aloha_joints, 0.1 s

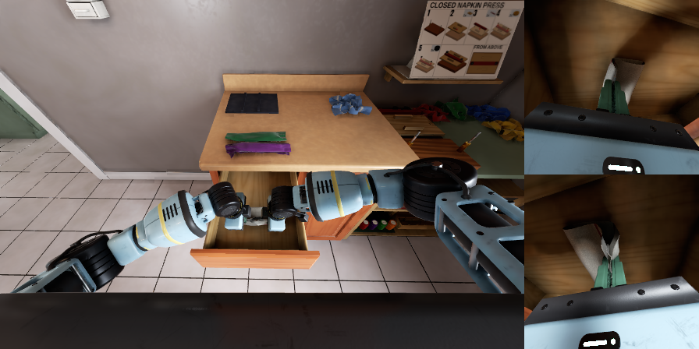R joints 96 18 -113 95 59 -56 -1, 462 -30 768, 22 14 -97, -98 -1 -22, 4. L joints 60 25 -65 102 39 -84 -29, 460 68 787, 23 -15 -96, 97 -4 23, 3. Torso joints 460. Base. Head 0 49. Camera 158 0 1375, 66 0 -75, 0 -100 0
[1.055, 0.432, -1.137, 1.776, 0.682, -1.458, -0.515, 0.03, 1.669, 0.312, -1.972, 1.653, 1.026, -0.976, -0.013, 0.04, 0.460, 0.000, 0.000, 0.000, 0.001, 0.848]

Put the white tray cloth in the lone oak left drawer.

[1.036, 0.444, -1.151, 1.795, 0.627, -1.425, -0.499, 0.00, 1.662, 0.311, -1.988, 1.669, 0.948, -0.973, 0.042, 0.06, 0.460, 0.000, 0.000, 0.000, 0.003, 0.848]
